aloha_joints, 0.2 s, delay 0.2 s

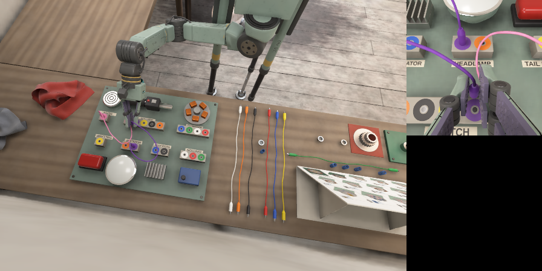R joints 111 73 -64 108 -94 75 -6, 608 -427 70, 70 -2 -72, -3 -100 -1, 11. Torso joints 566. Base. Camera 893 -151 772, -35 -1 -94, -12 99 4
[1.939, 1.279, -1.117, 1.888, -1.637, 1.317, -0.113, 0.09, 0.566, 0.000, 0.000, 0.000]

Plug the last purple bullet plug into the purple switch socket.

[1.964, 1.275, -1.094, 1.908, -1.617, 1.319, -0.120, 0.04, 0.566, 0.000, 0.000, 0.000]
